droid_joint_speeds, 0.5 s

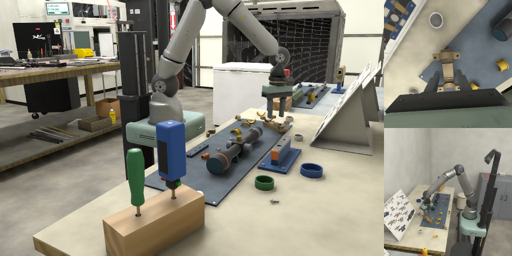R joints -14 21 5 114 -3 45 61, 473 141 63, 0 0 -100, -65 -76 -1, 42. Torso joints 469. Base. Camera 791 -1048 378, -49 82 -30, 86 51 -2

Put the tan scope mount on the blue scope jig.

[-0.03, 0.14, -0.01, 0.07, -0.02, -0.21, 0.04, 0.62, 0.000, 0.000, 0.000, 0.000]
